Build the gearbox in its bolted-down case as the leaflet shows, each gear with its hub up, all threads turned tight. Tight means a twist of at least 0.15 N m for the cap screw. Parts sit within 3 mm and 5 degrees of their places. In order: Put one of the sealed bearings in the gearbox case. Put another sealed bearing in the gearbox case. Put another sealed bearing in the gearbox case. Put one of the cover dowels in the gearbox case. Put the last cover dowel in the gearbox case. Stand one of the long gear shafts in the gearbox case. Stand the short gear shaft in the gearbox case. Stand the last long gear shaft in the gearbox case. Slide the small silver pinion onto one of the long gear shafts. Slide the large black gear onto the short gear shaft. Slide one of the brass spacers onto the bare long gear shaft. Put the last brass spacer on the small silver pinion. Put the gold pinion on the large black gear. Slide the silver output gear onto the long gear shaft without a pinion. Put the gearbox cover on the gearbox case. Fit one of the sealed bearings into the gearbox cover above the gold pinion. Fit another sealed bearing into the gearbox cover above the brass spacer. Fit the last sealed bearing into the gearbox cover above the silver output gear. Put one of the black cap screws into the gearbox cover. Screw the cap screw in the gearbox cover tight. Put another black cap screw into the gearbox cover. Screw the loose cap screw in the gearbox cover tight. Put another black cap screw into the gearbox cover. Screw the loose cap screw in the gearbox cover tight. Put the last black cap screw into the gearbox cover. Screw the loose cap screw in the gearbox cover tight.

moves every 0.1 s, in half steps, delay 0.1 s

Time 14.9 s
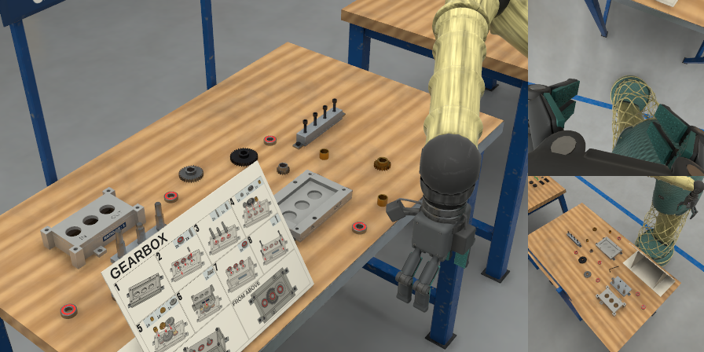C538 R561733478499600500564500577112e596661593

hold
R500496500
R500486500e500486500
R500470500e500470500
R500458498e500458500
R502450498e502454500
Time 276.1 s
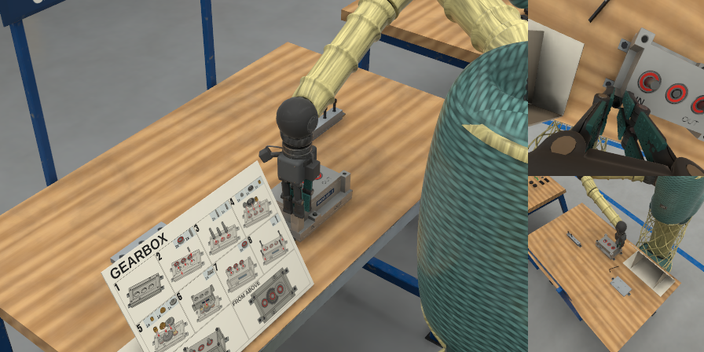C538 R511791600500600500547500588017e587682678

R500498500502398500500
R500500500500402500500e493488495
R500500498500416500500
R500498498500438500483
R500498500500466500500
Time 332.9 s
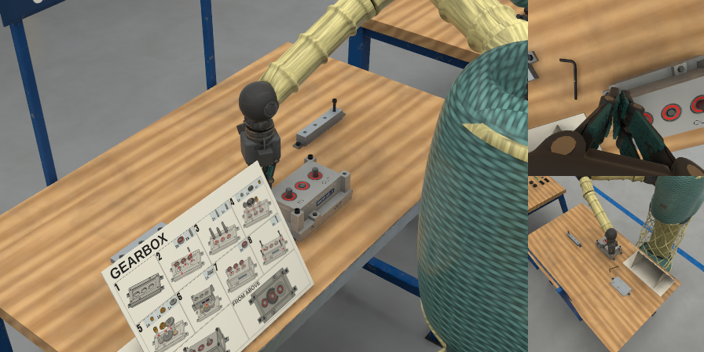C538 R492790616500600500599500517003e582681676

R498500500500602500500
R498500500502602500500
R498500500502602500500e504506502
R498500500500602500500
R498500500500602502500
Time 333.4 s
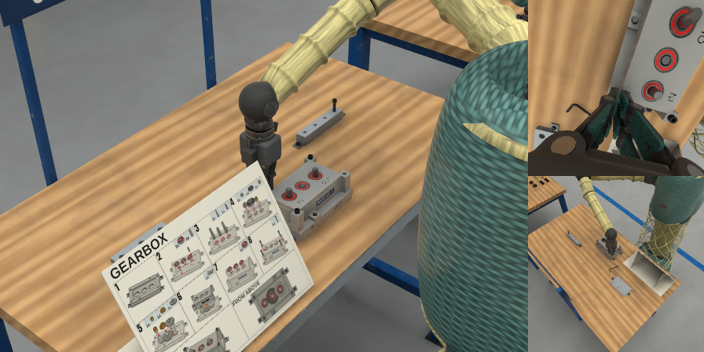C538 R492790616500600501571500430003e582682676

R498500500500602500500e504506502
R498500500500600500500
R498500500502600500500
R498500500502602500500e504508502
R498502500500602500500
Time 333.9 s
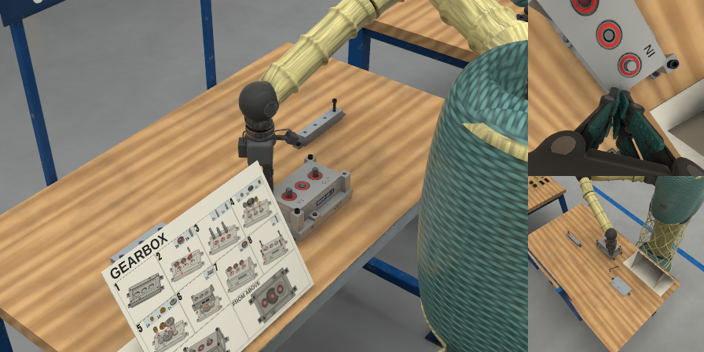C538 R492791616500600500486500401003e583684676

R498500500500602500500
R498502500502602500500e502506502
R498502500502602500500
R498502500500602500500
R498502500500600502500e508512503
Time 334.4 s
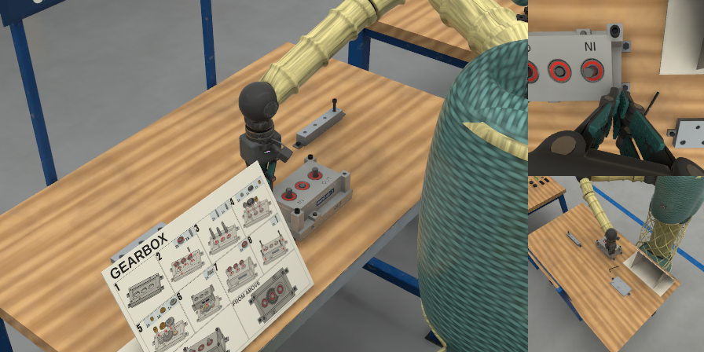C538 R492791616500600501407500463003e584686677

R498502500502600500500
R498502500500592500500
R498500500500576500511
R498500500500548500500
R500502500500520500500
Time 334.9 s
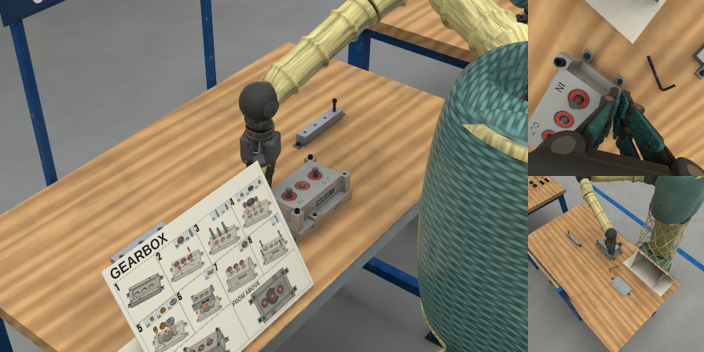C538 R492790616500600500409500541015e584687677

hold
hold
hold
R498500498500476500500e504504502
R498500500500448500500
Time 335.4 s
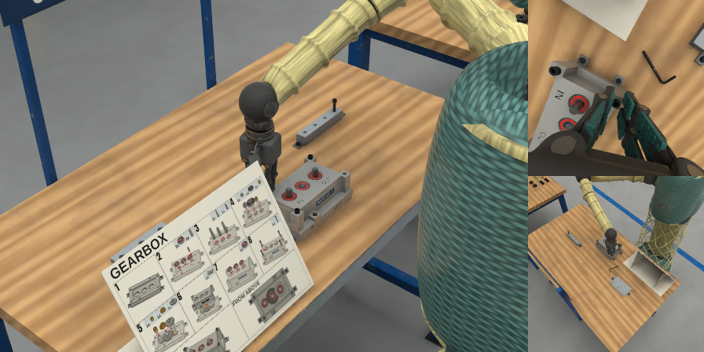C538 R492791616500600500411500545017e584687677

R500500500500424500500
R500500498500408500500
R500498498500400500500e498496500
R500498498500398502500
R500500500500400502500
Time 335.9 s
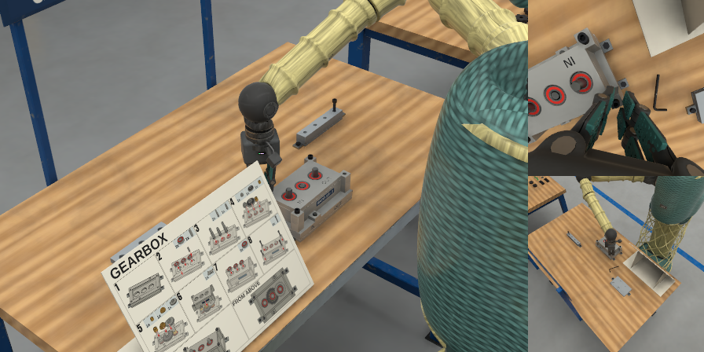C538 R492791616500600500406500466017e584686677

R500500500500400500500
R500498500500400500500e496496498
R500500498500400500500
R500500498500400500500
R500498500500400500500e496496498
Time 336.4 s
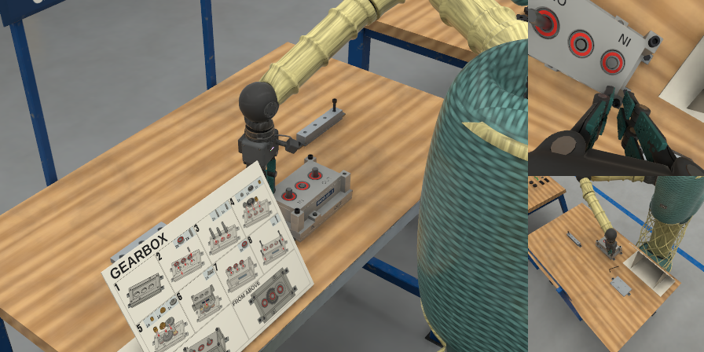C538 R492791616500600500463500407017e583685677

R500500500500400500500
R500500498500400500500
R500498498500400500500e500496500
R500498500500400500500
R500500500500398500500
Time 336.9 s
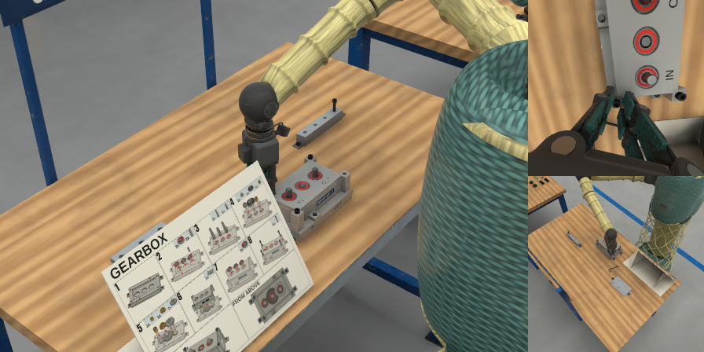C538 R492791616500600501561501421017e583683676

R498500500500398500500
R500500498500400500500e500498500
R500500498500400500500
R500500500500400500500
R500498500500400500500e496496498
